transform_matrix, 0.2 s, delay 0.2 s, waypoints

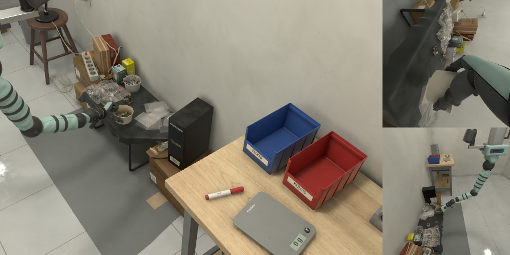R 572 141 102, 77 -25 -59, 31 95 0, 83, tips 15 0 126, 25 96 127, 5 100 126, -12 43 56, -28 40 51. Base. Camera -71 -1402 1649, 43 57 -70, 83 -55 6
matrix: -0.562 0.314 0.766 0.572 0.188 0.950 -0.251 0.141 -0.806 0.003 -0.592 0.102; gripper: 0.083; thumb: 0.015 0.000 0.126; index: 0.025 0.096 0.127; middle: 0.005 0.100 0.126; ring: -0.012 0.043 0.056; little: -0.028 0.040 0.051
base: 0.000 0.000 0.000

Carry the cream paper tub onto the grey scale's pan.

matrix: -0.567 0.311 0.763 0.570 0.182 0.951 -0.251 0.094 -0.803 -0.003 -0.596 0.176; gripper: 0.070; thumb: 0.016 0.022 0.127; index: 0.024 0.089 0.128; middle: 0.005 0.086 0.126; ring: -0.012 0.042 0.056; little: -0.027 0.040 0.051
